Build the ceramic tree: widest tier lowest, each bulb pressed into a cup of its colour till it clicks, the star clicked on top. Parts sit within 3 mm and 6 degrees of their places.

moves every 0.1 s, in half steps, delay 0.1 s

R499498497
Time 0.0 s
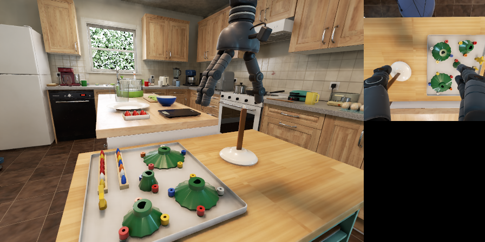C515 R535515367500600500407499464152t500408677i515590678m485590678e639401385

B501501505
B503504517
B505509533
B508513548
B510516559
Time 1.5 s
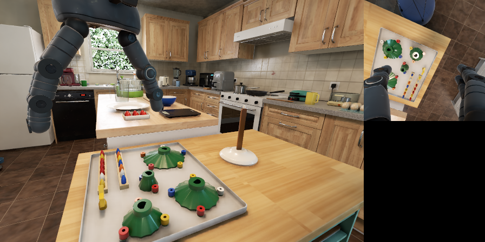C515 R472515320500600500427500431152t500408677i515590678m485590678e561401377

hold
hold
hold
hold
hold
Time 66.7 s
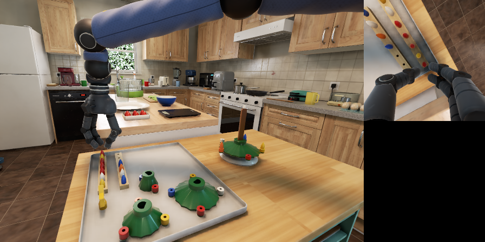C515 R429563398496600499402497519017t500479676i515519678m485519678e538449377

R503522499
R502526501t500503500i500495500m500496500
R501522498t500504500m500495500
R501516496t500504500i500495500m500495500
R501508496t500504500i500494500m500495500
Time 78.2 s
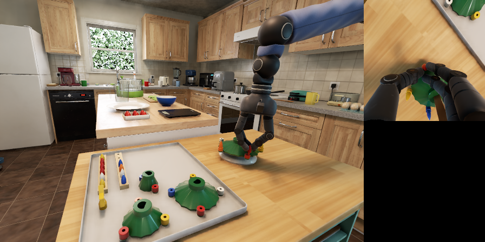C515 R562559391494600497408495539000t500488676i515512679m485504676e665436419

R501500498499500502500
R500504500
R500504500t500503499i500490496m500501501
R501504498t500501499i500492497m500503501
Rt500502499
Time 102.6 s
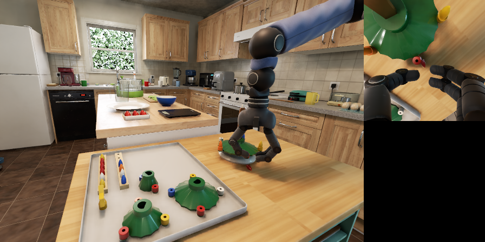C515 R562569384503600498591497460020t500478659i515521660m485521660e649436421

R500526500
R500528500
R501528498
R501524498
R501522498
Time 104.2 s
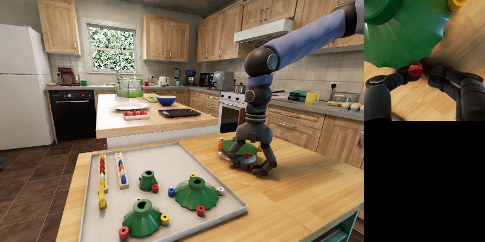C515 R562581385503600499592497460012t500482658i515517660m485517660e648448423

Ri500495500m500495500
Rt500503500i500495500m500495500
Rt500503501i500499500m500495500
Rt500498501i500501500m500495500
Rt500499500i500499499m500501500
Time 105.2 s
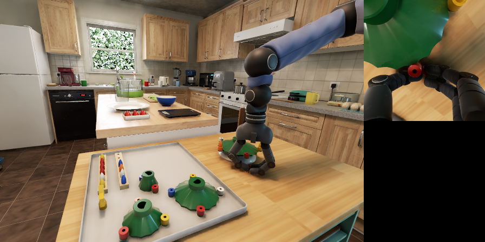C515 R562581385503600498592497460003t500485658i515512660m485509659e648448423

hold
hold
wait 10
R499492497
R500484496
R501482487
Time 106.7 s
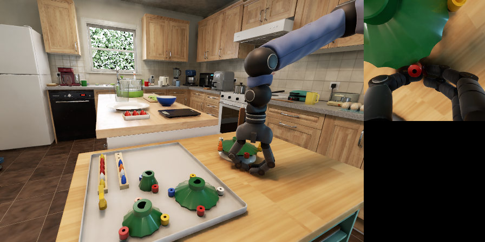C515 R562580385503600498592496460003t500485658i515512660m485509659e648447423

R500482477
R501478470
R500470472
R493454478498504499500
R481442488496510499500e500470496
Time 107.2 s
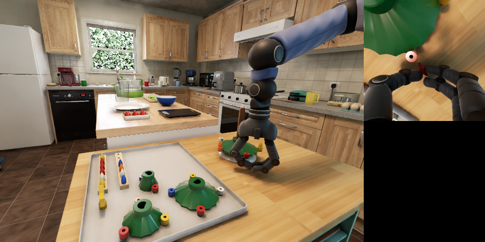C515 R562574379503600498591497460003t500485658i515512660m485509659e648443422

R456454498490520498500e486478497
R433476506486530499500e472498500
R425492512483534500500e471512502
R424494513484534502500
R425494512484536502500
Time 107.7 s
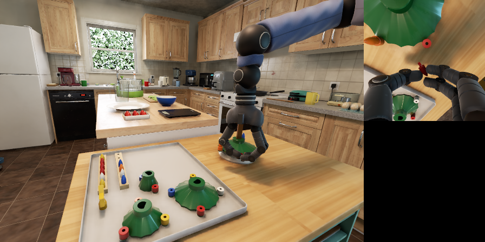C515 R547566380502599487580490440003t500485658i515512660m485509659e640442422

R425494510483536504500
R424494509484534507500
R423494511486534508500
R423494511486536508500e492526505
R425496510486536509500
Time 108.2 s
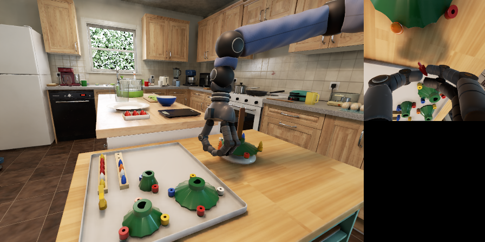C515 R526565383492596473557482420003t500485658i515512660m485509659e634448423

R423494511487534512500
R423496511487534512500
R421494510489536513500
R422494508490536513500
R422494508490534515500e502538505
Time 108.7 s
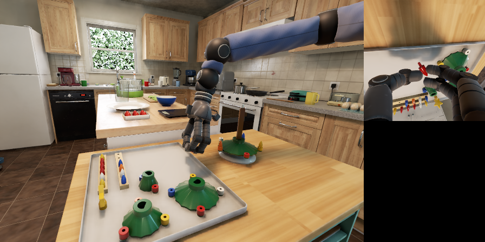C515 R504564387474591467530475408003t500485658i515512660m485509659e632458424

R422496508491534518500e501538503
R422496508491536518500
R422496508493536517500
R419494509495536518500
R418494507496536520500
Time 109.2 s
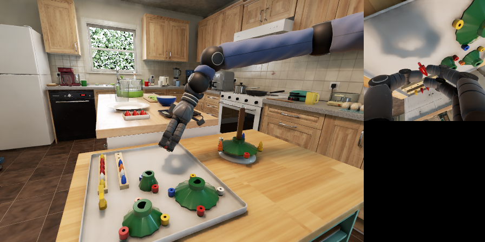C515 R482563390452583471504469405003t500485658i515512660m485509659e629467424

R418494507498536521500e486542499
R418494507499534519500e475536497
R416494506501534520500e472542495
R415496508503536520500e466546493
R418494507503536520500e459542490
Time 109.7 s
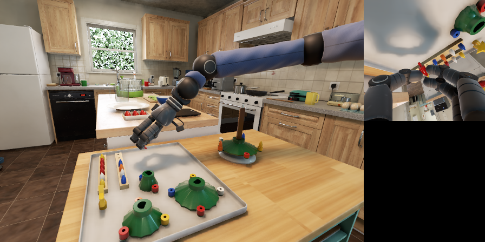C515 R459562393433573488479465409003t500485658i515512660m485509659e621477423

R421498506504534519500e452536490
R432498504505528515500e453536488
R448500501506522513500e461530489
R461506500506518511500e469528490
R472516500506512507500
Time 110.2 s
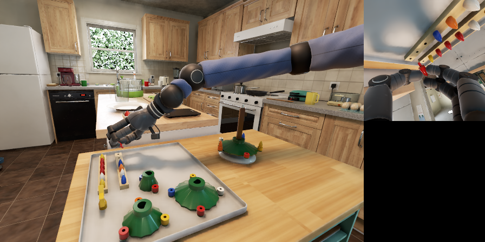C515 R441562396423564508461463416003t500485658i515512660m485509659e609484420

R484520498503506503500
R496522499
R501520496
R501510496
R500504496
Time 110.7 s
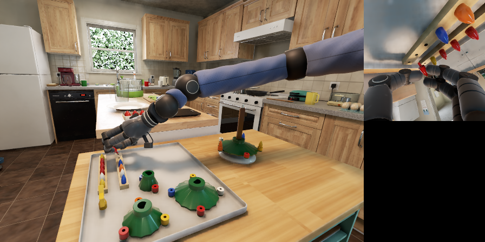C515 R438568396422562512458464417003t500485658i515512660m485509659e607489419

hold
hold
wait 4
R501502496
R503506497
R503508497
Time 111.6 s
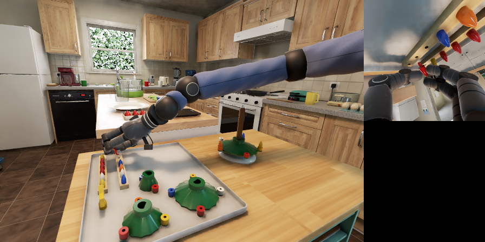C515 R438569396422562512458464417003t500485658i515512660m485509659e607489419

R503508497i500497499
R503506497
R503504497
R503502497
R503502497
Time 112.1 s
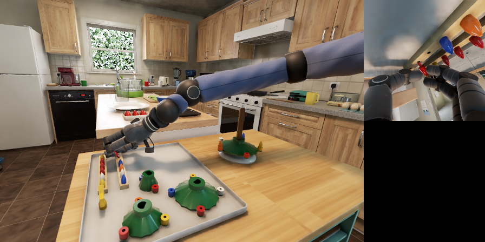C515 R439572396422562512458464417003t500485658i515512660m485509659e608491419

R503500497
R505498498
R505496498
R506496496
R506496496
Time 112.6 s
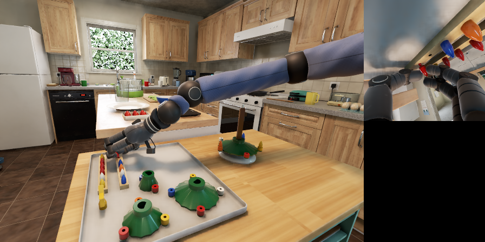C515 R440572396422562512458464417003t500485658i515512661m485509659e609491419

R505496498
hold
hold
R501498496
hold
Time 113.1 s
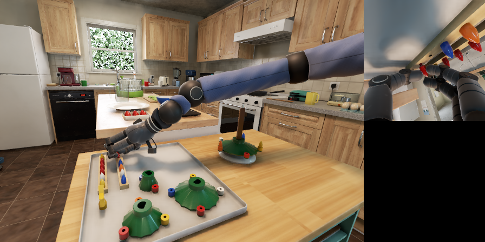C515 R441572396422562512458464417003t500485658i515512661m485509659e610491420

hold
hold
R503500499
R505502498e504498501
R508502497
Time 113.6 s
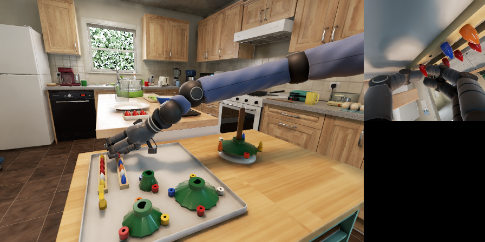C515 R442572396422562512458464417002t500485658i515512660m485509659e610491420

R508500497t500501499i500498499
R505498498t500501500i500499500
Rt500499500i500501500m500501500
R499494497t500498500i500502500m500503500
R499492497t500496500i500504500m500504500
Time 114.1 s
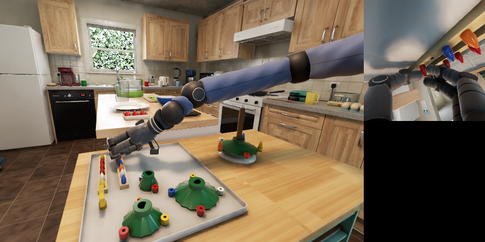C515 R443573396422562512458464417004t500485658i515513661m485509659e611490420

Rt500495500i500505500m500505500
Rt500495500i500507500m500509501
hold
hold
Rm500503500
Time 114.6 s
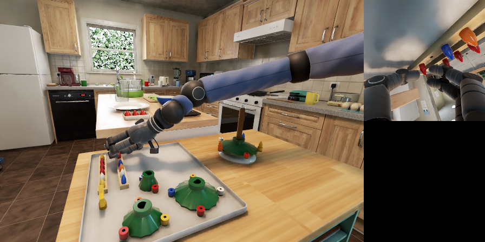C515 R443572396422562512458464417018t500479658i515520660m485519660e611490420

hold
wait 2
R501484496
R501472496500502500500
R499456497498504495500
R497448497494506487500
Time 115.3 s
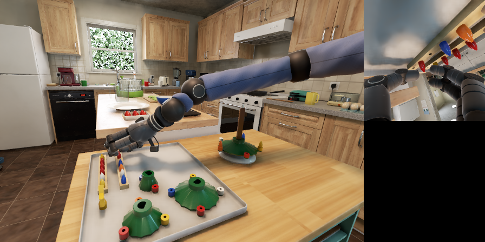C515 R443568396423562513457464417020t500478658i515521660m485521660e611488420

R494456498492508476500e447444492
R496474499489512468500e427442484
R496482499488514463500e417440481
R496486499489512461500
R496482499489512461500
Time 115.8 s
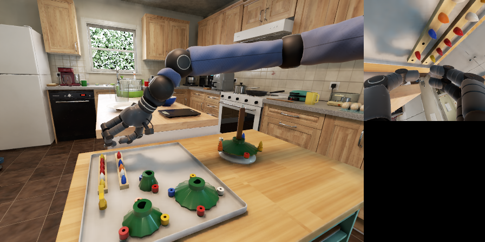C515 R443561396441580512442469425020t500478658i515521660m485521660e594473416

R496486499489510461500
R496486499489510461500
R496486499490508460500
R496486499490506460500e391456438
R495488496490506460500e387440426
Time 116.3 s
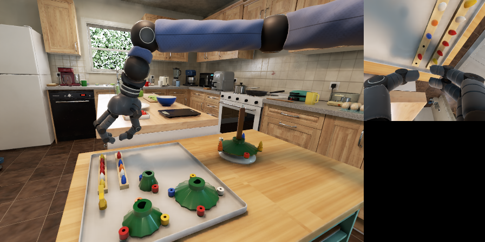C515 R442559396472596506428484432020t500478658i515521660m485521660e570462405

R496488499492504465500e391438421
R496488499494502470500e402450421
R498488499496502477500e427466435
R499492497497500486500e449486454
R501496498e471500476
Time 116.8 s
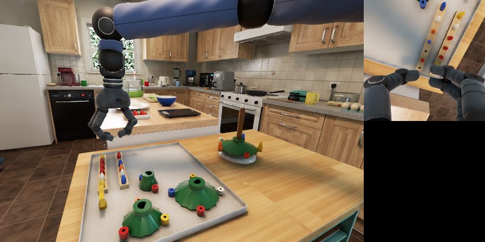C515 R442557396498600500424499435020t500478658i515521660m485521660e550449389

R500498500501500498500
R501498498
hold
Rt500500501m500500501
Rt500492508i500508507m500508508
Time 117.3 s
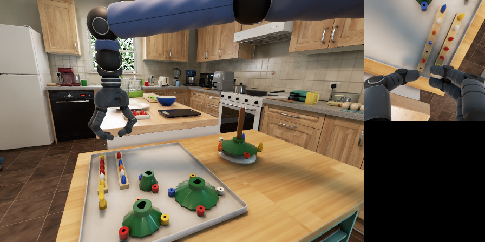C515 R442557396500600500424500434020t500478658i515521660m485521660e549449388

Rt500471519i500529518m500529518
Rt500451520i500547519m500547519
Rt500446510i500554510m500554510
Rt500459500
Rt500476496i500524497m500524497
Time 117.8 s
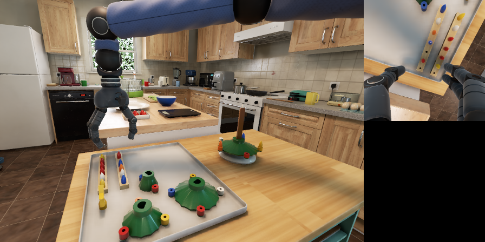C515 R442557396500600500424500434127t500424680i515573681m485574681e549449388

Ri500512498m500512498
hold
Rt500504500i500496500m500496500
Rt500512500i500488500m500488500
R501496496t500512500e491492490
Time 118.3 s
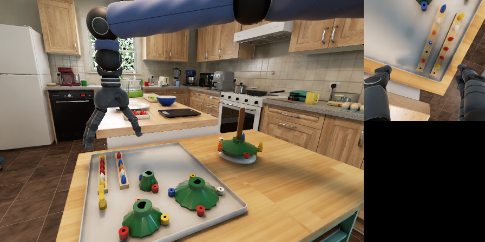C515 R442557396500600500424500434152t500411677i515587679m485587679e549449388

Rt500510499i500490499m500490499
R500494496t500507499i500490499m500490499
Rt500506500i500489500m500489500
Rt500506500i500488500m500489500
Rt500507500i500488500m500488500
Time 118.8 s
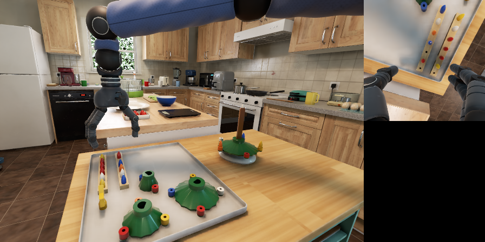C515 R442557396500600500425500434120t500426677i515569678m485569678e549447388

Rt500507500i500488500m500488500
Rt500508500i500488500m500488500
Rt500508500i500488500m500488500
Rt500509500i500488500m500488500
Rt500509500i500488500m500488500
